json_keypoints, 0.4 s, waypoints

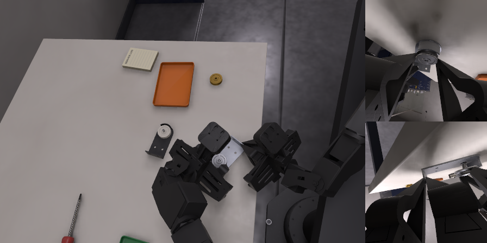R 368 -19 26, 78 -34 -52, 40 91 1, 2. L 414 39 31, -23 -54 -81, 91 -41 2, 35. Camera 320 205 640, 31 -35 -88, -91 -36 -18
{"right": {"points": [274.2, 21.4, 88.4, 363.7, -29.3, 25.7, 372.4, -9.4, 25.9]}, "left": {"points": [441.7, 104.2, 127.8, 438.9, 27.6, 31.5, 388.9, 50.3, 30.6]}}

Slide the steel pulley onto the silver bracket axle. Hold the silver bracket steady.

{"right": {"points": [274.1, 21.5, 88.4, 364.0, -28.4, 25.7, 372.0, -10.1, 25.9]}, "left": {"points": [441.0, 104.8, 118.7, 433.2, 30.8, 22.0, 392.5, 48.9, 21.6]}}
